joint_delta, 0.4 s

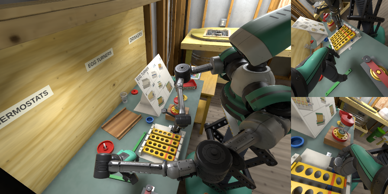R joints 85 -2 -102 90 -95 117 30, 348 22 54, 23 -7 -97, -36 -93 -1, 27, tips 17 24 124, 21 67 125, 4 67 124, -12 60 121, -28 63 109. L joints 86 42 -83 41 119 -100 -109, 545 340 115, 0 1 -100, 34 94 1, 46, tips 15 -5 124, 15 -88 125, 6 -44 74, -10 -40 66, -22 -39 59. Torso joints 285. Base. Camera 397 648 754, 16 -79 -60, -99 -15 -7

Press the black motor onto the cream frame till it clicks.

R502501496503501492504485t501526491i499485495m500493499r500502501l500501500 L502499500498500498500501t500500500i500500500m500500499r500500499l501500499 T498 B500500500
